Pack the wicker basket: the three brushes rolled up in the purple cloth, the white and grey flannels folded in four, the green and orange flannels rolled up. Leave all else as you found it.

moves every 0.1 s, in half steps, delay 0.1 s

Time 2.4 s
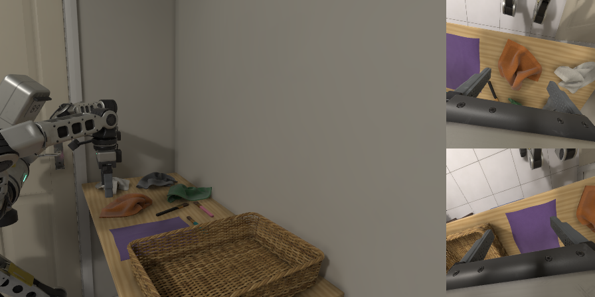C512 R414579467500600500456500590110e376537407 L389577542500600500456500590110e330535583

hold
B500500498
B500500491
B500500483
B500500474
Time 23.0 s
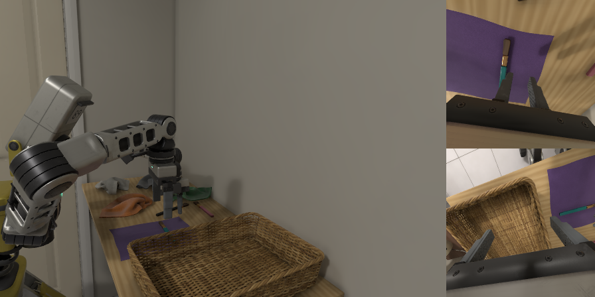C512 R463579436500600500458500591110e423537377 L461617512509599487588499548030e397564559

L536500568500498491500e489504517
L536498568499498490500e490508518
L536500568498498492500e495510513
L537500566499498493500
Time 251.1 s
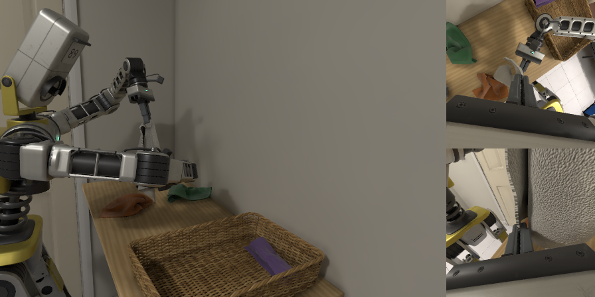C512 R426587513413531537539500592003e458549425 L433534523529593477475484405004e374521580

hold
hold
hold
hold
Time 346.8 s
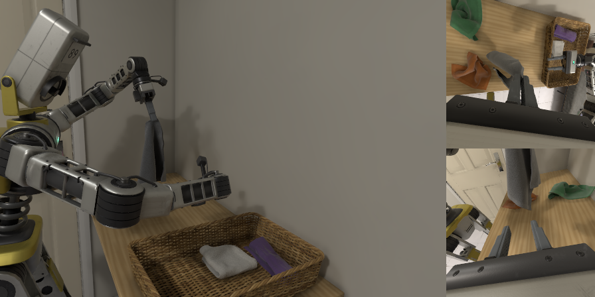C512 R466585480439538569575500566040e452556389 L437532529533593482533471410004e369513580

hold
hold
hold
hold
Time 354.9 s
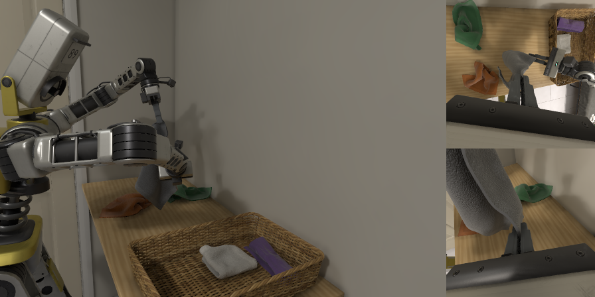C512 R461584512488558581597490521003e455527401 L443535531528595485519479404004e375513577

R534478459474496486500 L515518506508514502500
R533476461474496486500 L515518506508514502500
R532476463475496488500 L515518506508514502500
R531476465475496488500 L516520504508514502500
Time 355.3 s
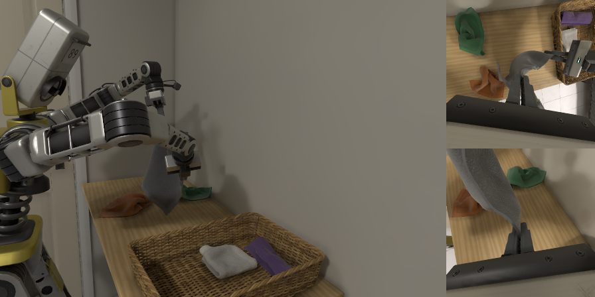C512 R469579503493573568595485526003e452517400 L446538532525596488510485402004e378514575

R527476467474496486500 L516524504507512499500
R526476469474496486500 L515526506507512499500
R526476469475496488500e493482512 L515526506508514502500e510504494
R524476472475496488500e494484515 L516528504508514502500e511504492
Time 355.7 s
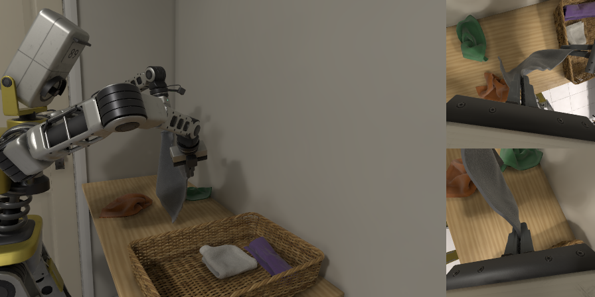C512 R475573496499585552593482532003e449509402 L450543533523597491500491400004e380516574

R522476476474496486500 L516530504508512502500e513508493
R521476479474496486500 L515532506508512502500e512512495
R521476479475496488500e494482524 L515532506506514501500e512512495
R519476483475496488500e498492524 L516536504506514501500e513514498
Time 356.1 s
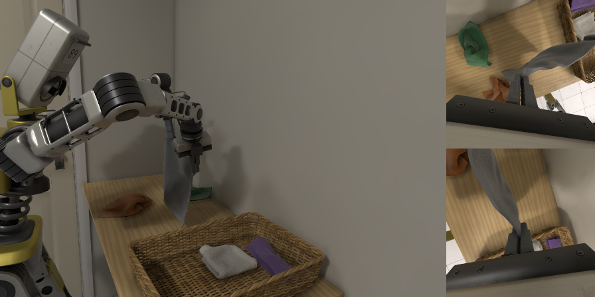C512 R480568490506594535590480539003e447504406 L453550534520598495491497401004e383518572

R516476488475496486500e497486530 L516540504508514502500e512514495
R513478489474496486500 L515540506508512502500
R512480491475498486500 L513538505506512501500
R507488495486498492500 L508522502504508500500
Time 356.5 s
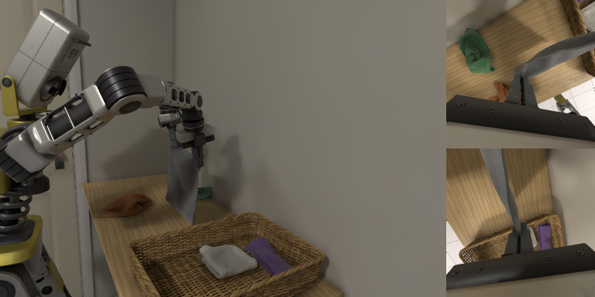C512 R484563487515598516587479545003e446501412 L457558535518598498481501402004e386521571

L502506501
L500500500
R500500500500500500500
R500500500
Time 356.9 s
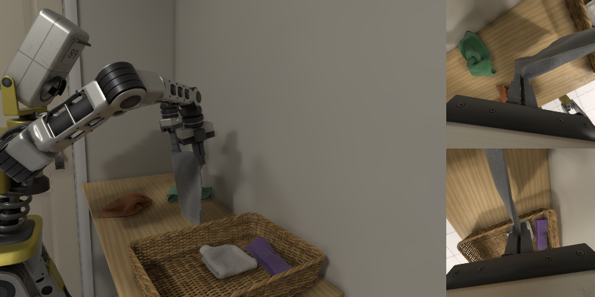C512 R485561486518598510586479547003e445499415 L458561536518598499477503403004e387522571

hold
hold
hold
hold
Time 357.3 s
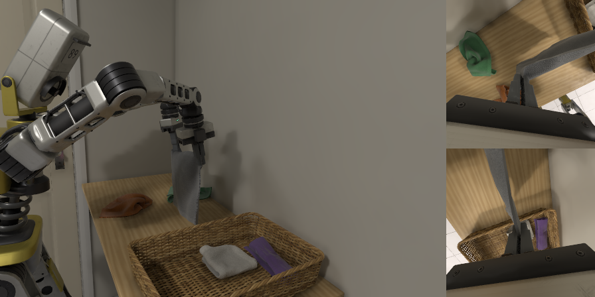C512 R485561486518598510586479547003e445499415 L458561536518598499477503403004e387522571

hold
R511504506 L512504507
R520510509 L523510513
R525514512 L528514515
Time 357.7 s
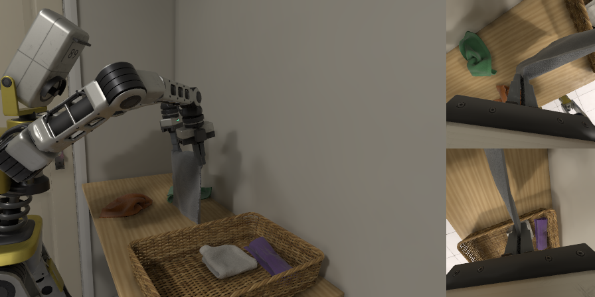C512 R486561487518598510586479547003e446500416 L458561536518598499477503403004e387523571

R522516510 L527514513
R505528503 L509528505502502501500
R489542494 L489544494
R475544486e511518476 L475544488500500500500
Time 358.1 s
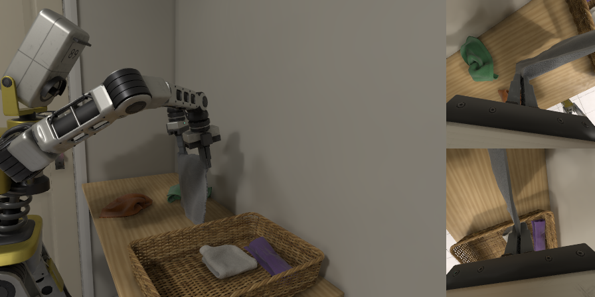C512 R489566488518598510586479547003e448503419 L463566539517599499477503403004e389525569

R465538481499500502500e507516470 L466538483
R461536481 L461536481e482510520
R461534481 L461536481e484506516
R464532482 L464532482
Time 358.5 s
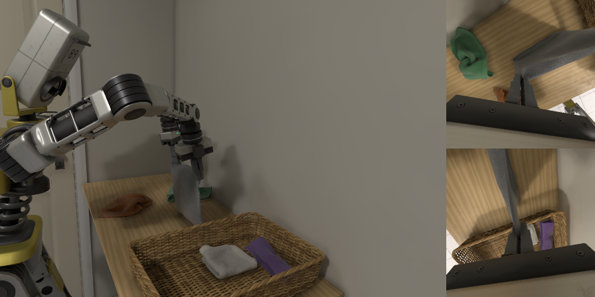C512 R483575485518598510586480547003e449505413 L456575535517598499477503403004e386529574

R470530484e505514478 L470530484
R472528485e508522477 L472528485
R472530485e506516481 L472528485
R472528485 L471528486
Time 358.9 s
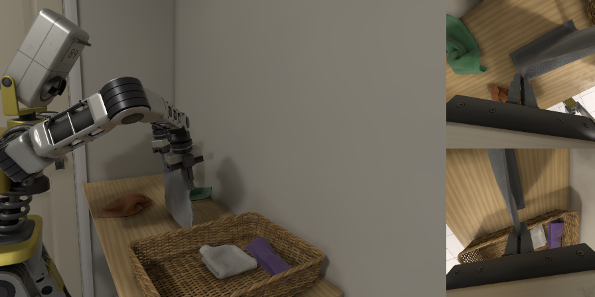C512 R476582481518598510586480547003e450508408 L449582531517598499477503403004e383531577

R470528484 L469528485
R469528485 L470530484
R472528485e503516486 L472528485
R472528485e508526482 L471528486
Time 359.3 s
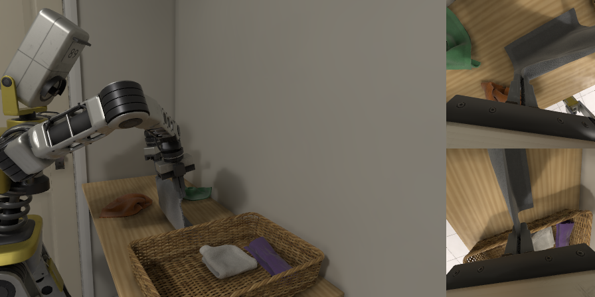C512 R469588478518598510586480547003e450509405 L443588528517598499477503403004e381533579

R470528484 L469528485
R470528484499500502500 L470528484
R469528485 L469528485
R469528485498500504500 L469528485
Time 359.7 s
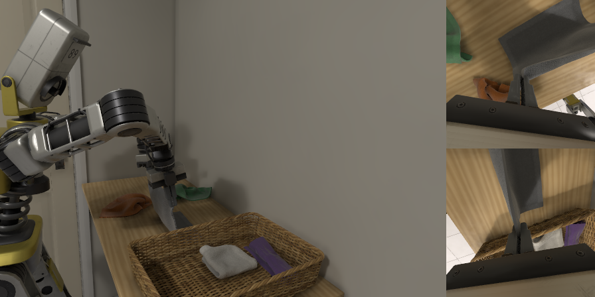C512 R463594474517598509586480547003e451513402 L436594525517598499477503403004e380536580

R470528484e505520491 L469528485
R470530484e508530486 L470528484
R468528483499498502500e507528492 L468528483
R467526482498498504500e504514493 L467526482
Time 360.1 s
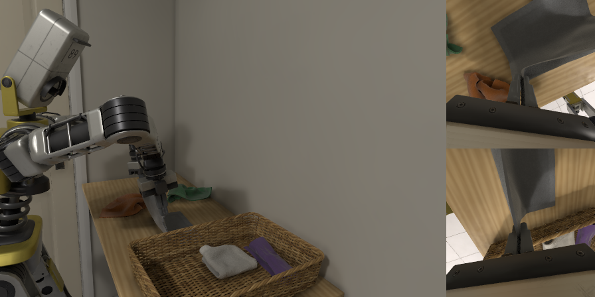C512 R456600471516598509587482547003e452517400 L430600521517598499477503403004e379539581

R462524481498500504500 L462526481
R461526481498500504500 L461526481
R461526479e503520490 L461524481
R461524479498500504500e505532487 L462524481
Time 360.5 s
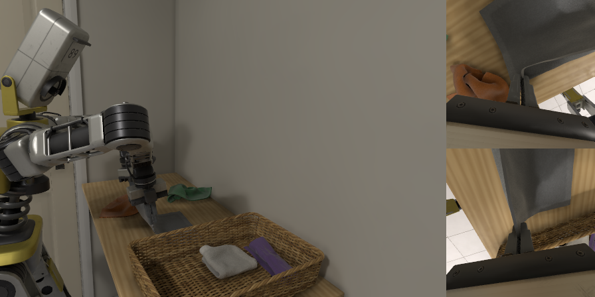C512 R448606467514599507587485547003e453520399 L422606517517598499477503403004e379542581

R464522482e505528491 L465522481
R478514490 L477514487
R493506496
hold
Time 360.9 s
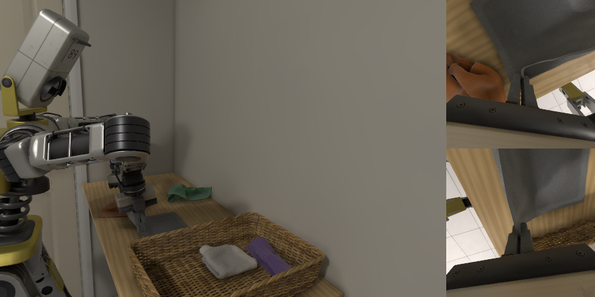C512 R441610463512599507587486547003e454525397 L415610513517598499477503403004e379545580

hold
hold
hold
R511494506498500504500 L512496507501500507500
R523488513496500507500 L523492513501500514500
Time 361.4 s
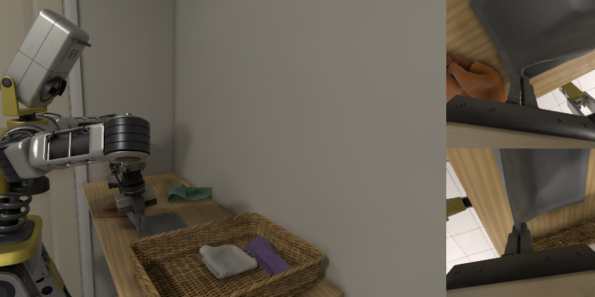C512 R441611463512599507587486547003e454525397 L415611513517599499477503403004e379545580

R528486515496498507500 L526488514501500514500
R528486515496498507500 L526488514501498514500
R527486513496500507500 L525488514501498514500e515486490
R529488514496500507500e503496506 L526490514501498514500e515486490
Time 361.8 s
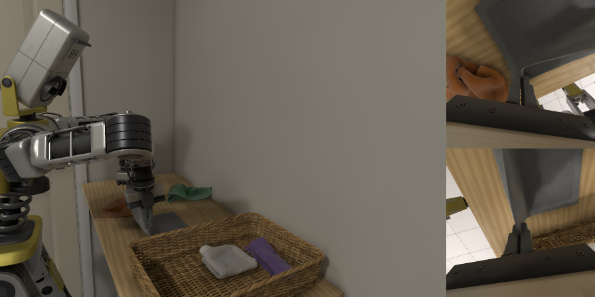C512 R447608466507600504587492548003e454524399 L420608516507600500478501402004e381543579

R532494517494500511500e505502519 L532496517
R535500519492500514500e508506527 L535502519501498503500
R539500521492500514500 L537502520500496500500
R538500519492500514500 L535504519500494500500
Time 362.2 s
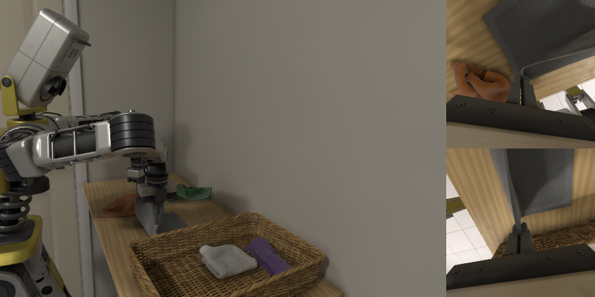C512 R454606470499600500588501548003e455524403 L427607520500600500480500402004e384542577

R538500519492500514500 L535504519
R537502520492500514500 L537504520501496498500
R533510518492500514500 L533510518501494498500
R531518515492500514500 L528518515500494500500
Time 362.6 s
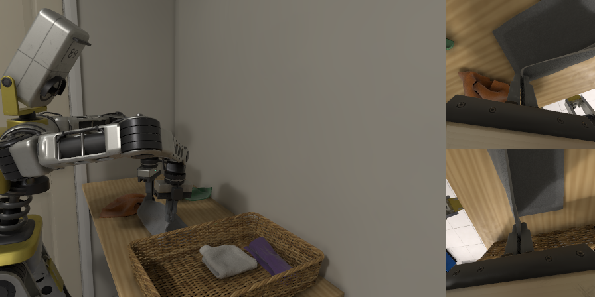C512 R462606474488599494587513548003e457527411 L435608524500600500483500401004e385542576

R531520515492500514500 L526520514500494500500
R531522515493500512500 L526520514500494500500
R530522516493500512500 L526520514500494500500
R528522515492500514500 L526522514500494500500
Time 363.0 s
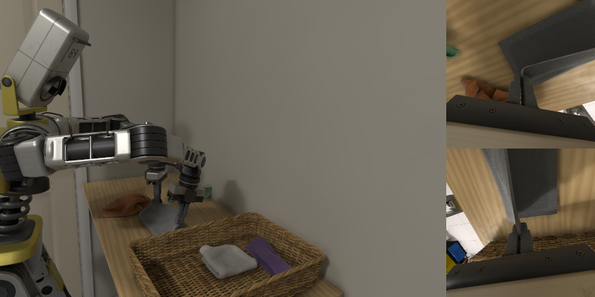C512 R469611477478597488585525547003e458533420 L441612528500600500488500401004e387545574

R527526513491500516500 L525524514501492498500
R525530512491500516500 L523528513501490498500
R523532513489500517500 L521530512500490500500
R521532512490500515500 L518530512500492500500
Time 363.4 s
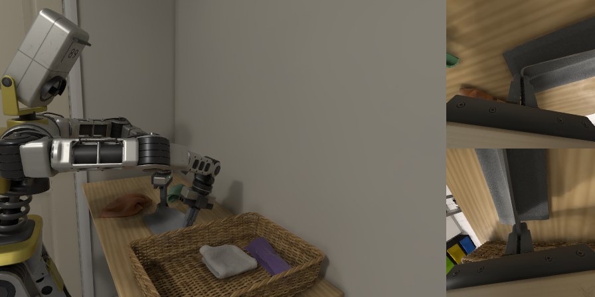C512 R474616481467593482581538545003e458541432 L446617531500600500493500400004e389548572

R514526508494500511500 L511524509
R508520502 L508518502
R506518501499500502500 L504514500500498500500
R506518501499500502500 L502514501e505500496
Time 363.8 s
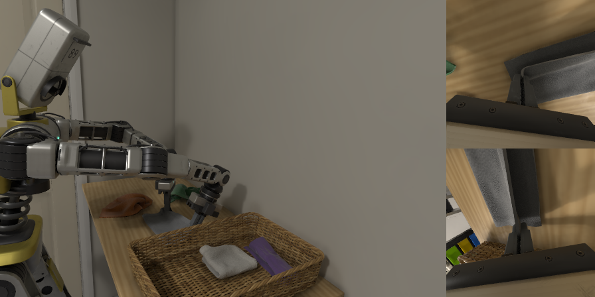C512 R477622482459588478577547543003e454550444 L449623532500600500497500400004e390551571

R504512502 L501510503
hold
hold
hold
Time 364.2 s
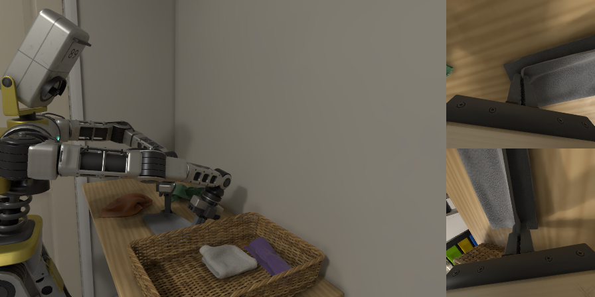C512 R478625483459588477577547543003e453553447 L449625533500600500497500400004e391551570

hold
R502500501 L500504500
R504502502498502499510 L502506501502500501510
R504502502500500496505 L501506503502500501504
R505502503504500493500 L502504505500498500506
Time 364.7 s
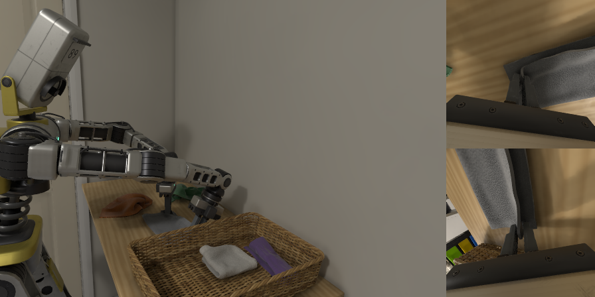C512 R479625483459588477578547542013e452554448 L449626533500600500497500400014e391552570

R505500503504500493500 L502500505
R505498503504500493512 L501500507500500500507
R507498504505500491500 L501500507
R508500502505500491518 L501500507500500500507
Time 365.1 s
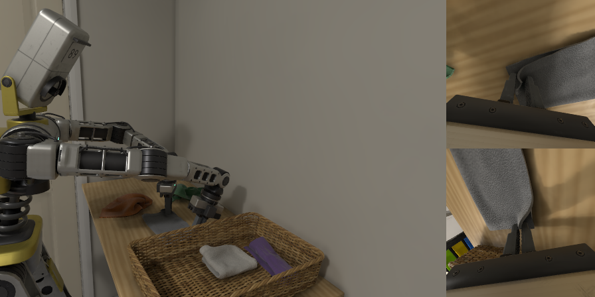C512 R480625484464591480580541543017e454551444 L450626534500600500498500400020e391552570

R505500503505500491500 L502500505
R507500504505500491500 L501500507
R511502506506500489500 L503500511
R512502507507500488500 L505500516
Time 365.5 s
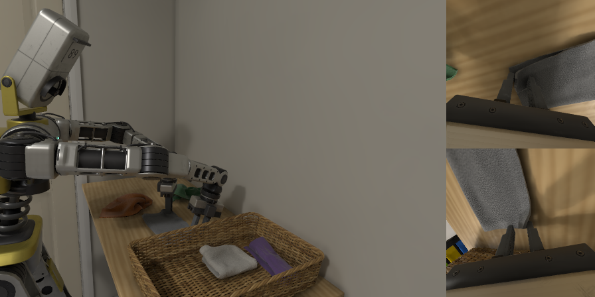C512 R482625484471594483583534545024e455549441 L450626536500600500498500400027e390552571

R515502506508500486500 L505500519
R515502506508500486500 L507500520
R515502506508500486500 L508500518
R515502506508500486500 L508500518
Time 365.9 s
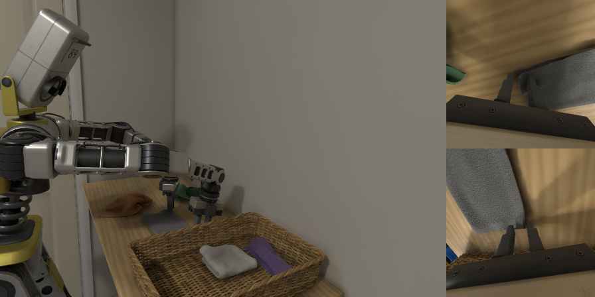C512 R485625486481597489586522547024e457546437 L451626540500600500498500400027e389552571

R516502509508500486500 L506500517
R514498508508502486506e503482490 L506498517501500498504e499502502
R505480507506510489500 L501478514501496498500e492484510
R497462510505520491500 L494458511500490500500
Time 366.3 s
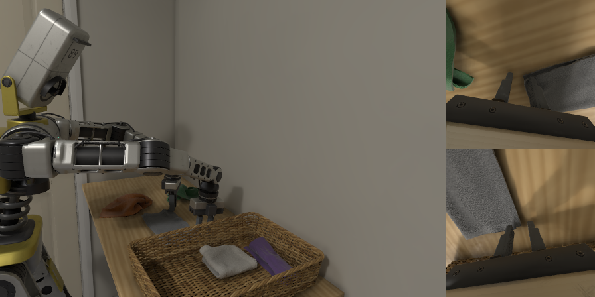C512 R488625488491599494588511546030e457544434 L453625544500600500498500400031e389552572

R494452511503524490500 L493446508500488500500
R493450512503524490500 L493446508500488500500
R491452511502524492500 L493448508500488500500
R493456508504522493500 L493452508500488500500
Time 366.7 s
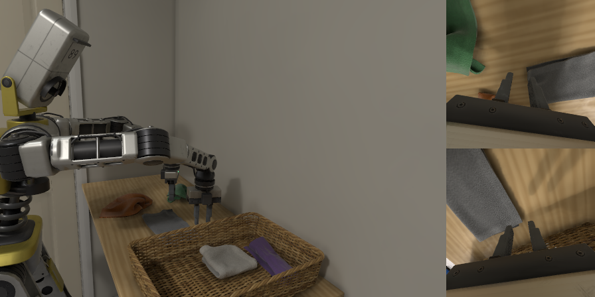C512 R486615490497600498595503530030e458536431 L451614545500600500507500400031e387547574

R495472504503514495500 L498470504
R499490502 L500490500
hold
hold
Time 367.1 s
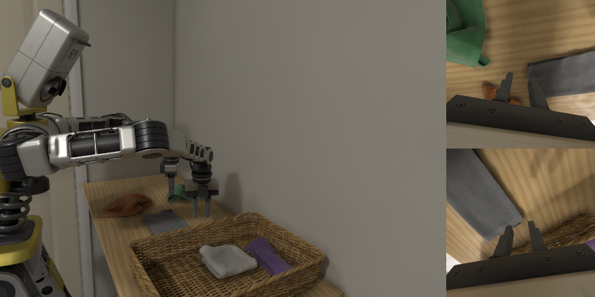C512 R486610491500600500598500522030e457531429 L451609546500600500511500401031e385544576

R484500512500514500520 L478484527501486498500
R470500522498530499500 L455468553501474494500
R464500528498536499500 L445462563503472490500e427474549
R465500526498536499500 L447464560502472492500
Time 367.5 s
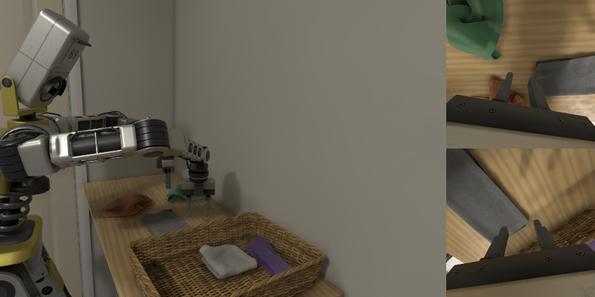C512 R481610494501600499600499508050e457530431 L444604553504600501524500403031e379542581

R467500523498536499500 L449464559502472492500
R466500525498536499500e492484527 L448464561502472492500
R463500525498534499500 L448462561502472492500
R465500526499534497500 L449466559502472492500
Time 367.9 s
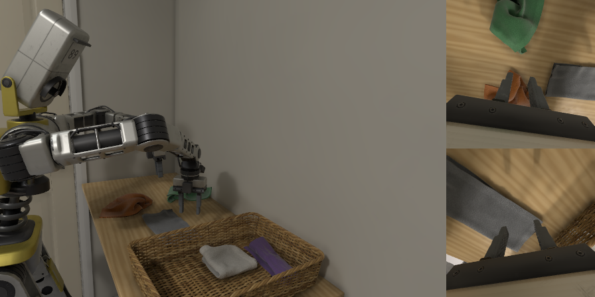C512 R474610499501600497598498480050e456528436 L433596567510599505544500410031e362538589

R463506530499534497500 L453480547498474495500
R463508534497534496500 L457494536493476496500
R462508536497534496500 L460500531493478496500
R462508536497534496500 L460500531493478496500
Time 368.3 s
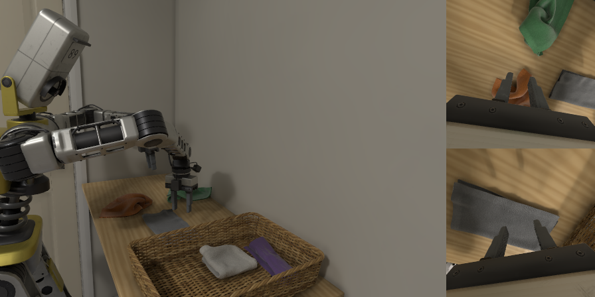C512 R466611506503600495590496456050e453526443 L423592576513599504560495420031e347538593

R462510536499534497500 L459500530491478495500
R461510538499534497500 L459500530491478495500
R461510538497534496500 L460500531493478496500
R462510536497534496500 L460500531493478496500
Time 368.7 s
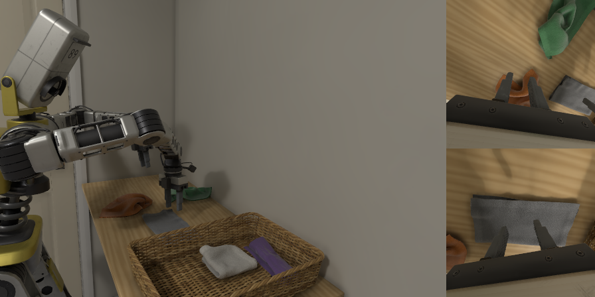C512 R457613514504600493575493435050e449527452 L414592583517599501572488432031e335539593

R462508536497534496500 L460500531493478496500
R462510536498532495500 L461500529494480494500
R464520540500524496500e480528537 L476500519495488497500
R465530542499516497500e482552536
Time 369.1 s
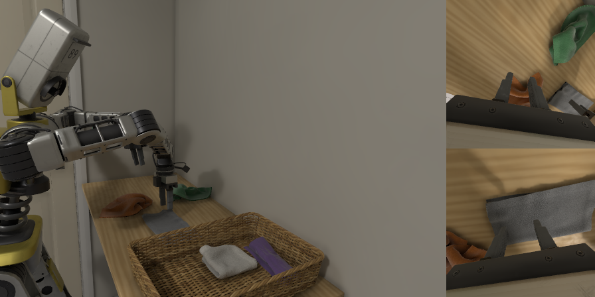C512 R449615522505599490557489419050e444528462 L406592589520598499581482445031e323541592

R468534542498512499500e479556534
R472534539498510499500e476556530
R482530524e484542521
R493526508501502498500e493526508
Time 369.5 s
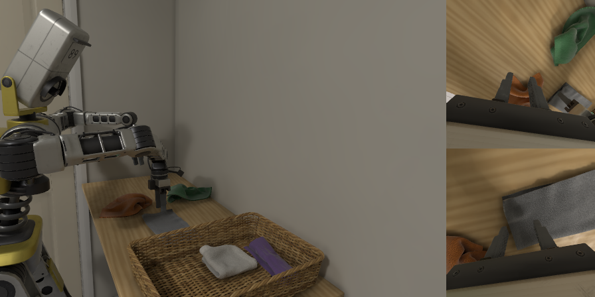C512 R442623531505599489550488414050e439540469 L405592589520598498582482445031e322541592

R500524500e498516504
R500522500
R500512500
hold
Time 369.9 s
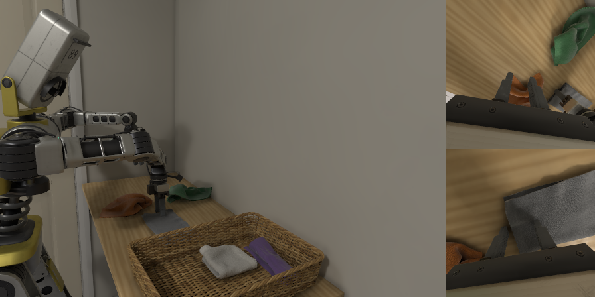C512 R442628531506599489549488414050e438545471 L405592589520598498582482445031e322541592

hold
R502502496
R506502494
hold
R501500498
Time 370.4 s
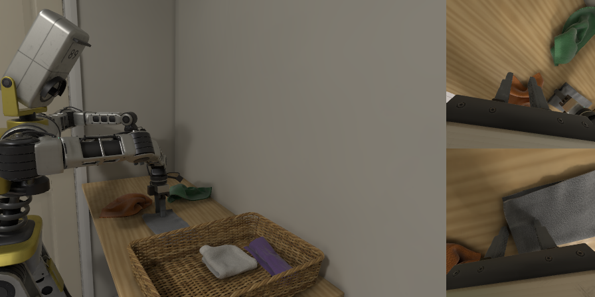C512 R442628530506599489549488414050e438545470 L405592589520598498582482445031e322541592

hold
hold
hold
R500504500
R500506500
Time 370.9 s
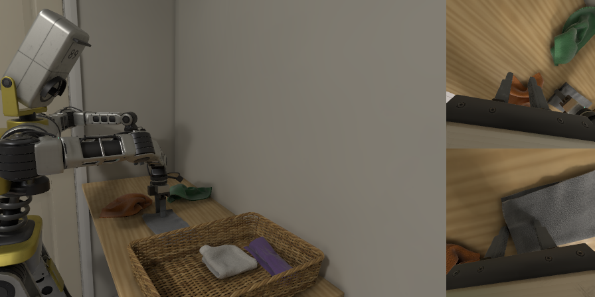C512 R442628530506599489549488414050e438545470 L405592589520598498582482445031e322541592

R500508500
R501510498
R501510498
R501510498500500500495
